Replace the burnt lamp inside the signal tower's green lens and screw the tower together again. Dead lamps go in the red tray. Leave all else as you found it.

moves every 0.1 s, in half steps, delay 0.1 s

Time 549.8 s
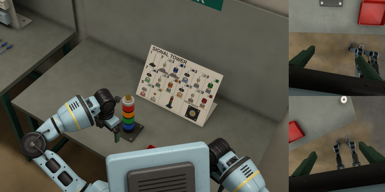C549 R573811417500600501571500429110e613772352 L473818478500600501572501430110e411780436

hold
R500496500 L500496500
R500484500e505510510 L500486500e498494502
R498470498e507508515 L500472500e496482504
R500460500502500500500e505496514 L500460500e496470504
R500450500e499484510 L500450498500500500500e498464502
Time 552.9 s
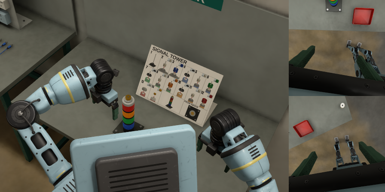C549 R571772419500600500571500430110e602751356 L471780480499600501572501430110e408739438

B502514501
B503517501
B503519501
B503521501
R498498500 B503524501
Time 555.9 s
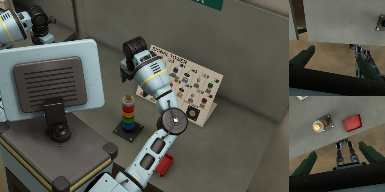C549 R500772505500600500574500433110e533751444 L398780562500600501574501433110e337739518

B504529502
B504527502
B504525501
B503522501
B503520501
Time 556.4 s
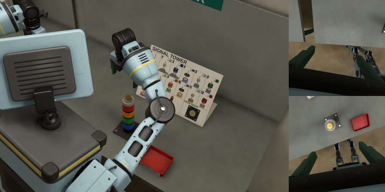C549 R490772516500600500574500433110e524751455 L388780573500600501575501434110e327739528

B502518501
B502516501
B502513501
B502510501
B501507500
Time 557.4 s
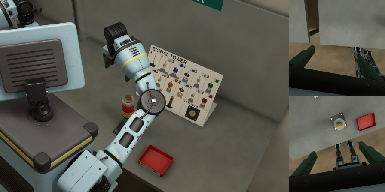C549 R484772523500600500575500433110e518751462 L381780580500600501575501434110e321739534

hold
hold
R502508502500510500460e504494494 L510508495502502496470
R506516502500522500460e509486487 L523518490505506492500
R512530503500540500460e515478481 L545534482511512483500
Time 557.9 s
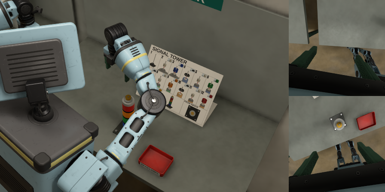C549 R485774524500600500569500428088e518750461 L383782579502600503574500433086e320741535

R516544505500556500461e514472479 L564550475512516477500
R517548507500566500500e512470477 L580562468514522471500
R519550507500572500500e511486485 L589570463515524467500
R521554506500574500500e513508493 L595574459515526465500e494598523
R519552509500572500500e514518495 L597572456513528463500e499588518
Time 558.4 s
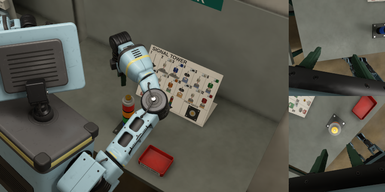C549 R489787525500600500515500401049e522746457 L405799570530595513558492419080e316761539

R519552509500572500500e510518499 L599572454511528463500
R519554507500572500500e510518497 L599570452511528465500
R519552507500570500500 L596568450509526465500
R517546507500564500500 L596568448509526463500
R512534505500548500500 L594568449509524465500
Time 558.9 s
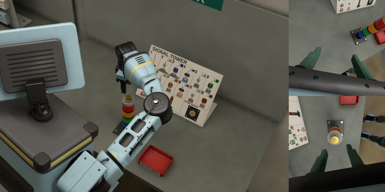C549 R494801527500600500452499412049e524751457 L431818557562578509531486406080e321787544

R508522501500530498500 L594566449509522465500
R504510502502514498500 L592564449509518467500
L588566449510514471500
R500498500500500500500 L586568449512510473500
L584572447512508475500
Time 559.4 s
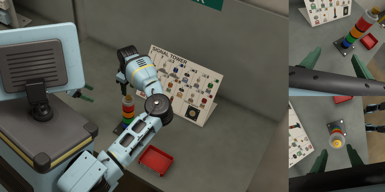C549 R495803528500600500440500420049e525752457 L456835543582557504512489401080e335819538

L582572447513506481500
L580570448511504485500
L574564448511502487500
L563556453509500491500
L544542467508498495500
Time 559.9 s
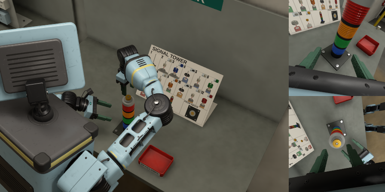C549 R495803528500600500440500420049e525752457 L477851529590543505507498400080e351841524

L527526480506498498500
L511514491
L502506498
hold
L500502500
hold
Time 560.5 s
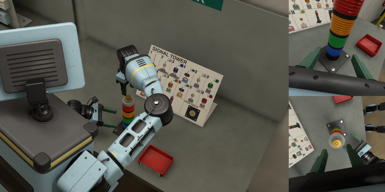C549 R495803528500600500440500420049e525752457 L480855527590542507507500400080e354845519

hold
R500510500500500500494
R500522500500498500500
R500536498
R500544498500498502500
R500544500
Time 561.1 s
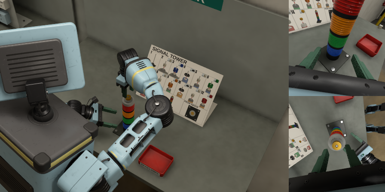C549 R495810528500600500441500419043e526756457 L480855527590542507507500400080e354845519

R502538500500498500500e504512502
R500528500
R500520500
R500510500
hold
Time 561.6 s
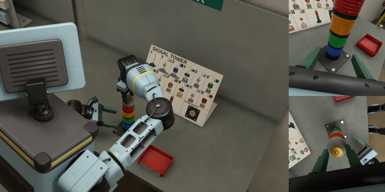C549 R496817528500600500442500419043e527759457 L480855527590542507507500400080e354845519

hold
R500500500500500500476
hold
hold
hold
hold
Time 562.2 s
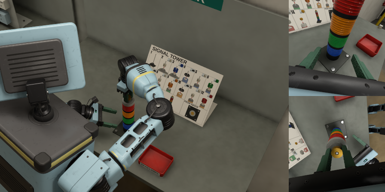C549 R496817528500600500442500419027e527759457 L480855527590542507507500400080e354845519

R500500500500500500492
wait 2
R500500500500450500500
R500500500500402500500
R500500500500382500500e502510500
R500500500500380502500
R500500500500380502500
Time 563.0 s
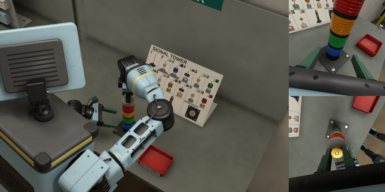C549 R496817528500600500518500402027e527761457 L480855527590542507507500400080e354845519

R500500498500382500500e502506500
R500500498500382500500
R500500498500380500500
R500500498500380500500e500506500
R500500498498380500500
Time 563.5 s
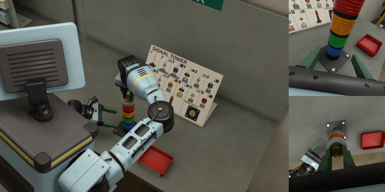C549 R495817528500600501596500472027e527763457 L480855527590542507507500400080e354845519

R500500498498380500500
R500500498498380500500e502506500
R502500498500380500500
R502500498498382500500
R502500498498382500500e500504500
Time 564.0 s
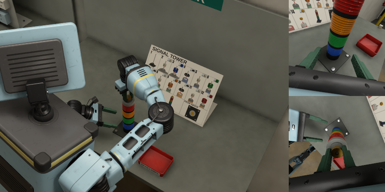C549 R495817528500600500567500574027e528766458 L480855527590542507507500400080e354845519

R502500498500380502500
R502500498500380502500
R502500498498382500500e500502500
R502500500500382500500
R502500500500380500500
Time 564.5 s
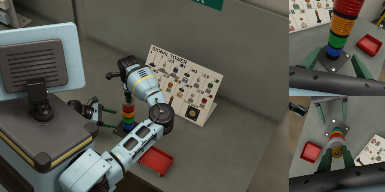C549 R495817528500600500464500593027e528767458 L480855527590542507507500400080e354845519

R502500500500380500500e498502500
R502500500500380500500
R502500500500380500500
R502500500500390500513e500500502
R502500502500430500500
